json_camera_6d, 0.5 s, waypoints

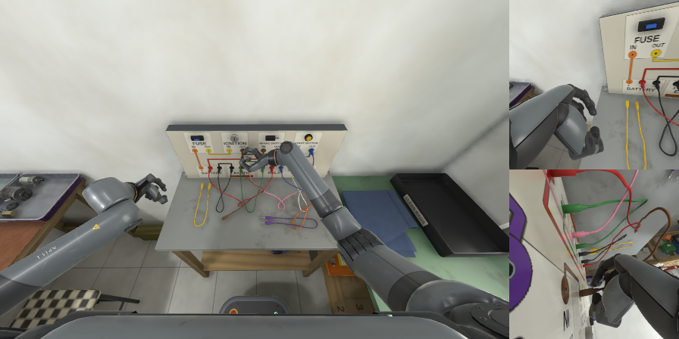R -56 -66 726, -80 -53 28, -46 84 28, 1, tips 14 35 106, 25 61 108, 6 44 70, -13 41 62. L -330 94 625, 36 51 78, 57 54 -62, 10, tips 17 -28 108, 26 -65 109, 6 -44 75, -13 -40 67. Base. Head 0 49. Camera 699, 0 -66 -75
{"right": {"position": [-0.056, -0.066, 0.726], "rotation": [0.388, -0.099, 0.916, -0.456, 0.843, 0.284], "gripper": 0.001, "thumb": [0.014, 0.035, 0.106], "index": [0.025, 0.061, 0.108], "middle": [0.006, 0.044, 0.070], "ring": [-0.013, 0.041, 0.062]}, "left": {"position": [-0.330, 0.094, 0.625], "rotation": [0.738, -0.668, 0.096, 0.569, 0.540, -0.620], "gripper": 0.010, "thumb": [0.017, -0.028, 0.108], "index": [0.026, -0.065, 0.109], "middle": [0.006, -0.044, 0.075], "ring": [-0.013, -0.040, 0.067]}, "base": [0.000, 0.000, 0.000], "head": [0.002, 0.850]}

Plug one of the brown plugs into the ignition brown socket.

{"right": {"position": [-0.050, -0.064, 0.725], "rotation": [0.389, -0.101, 0.916, -0.456, 0.843, 0.287], "gripper": 0.012, "thumb": [0.017, 0.026, 0.108], "index": [0.026, 0.065, 0.109], "middle": [0.006, 0.044, 0.077], "ring": [-0.013, 0.041, 0.067]}, "left": {"position": [-0.329, 0.093, 0.627], "rotation": [0.738, -0.667, 0.097, 0.569, 0.540, -0.620], "gripper": 0.010, "thumb": [0.017, -0.027, 0.108], "index": [0.025, -0.065, 0.109], "middle": [0.006, -0.044, 0.074], "ring": [-0.013, -0.041, 0.067]}, "base": [0.000, 0.000, -0.001], "head": [0.004, 0.851]}
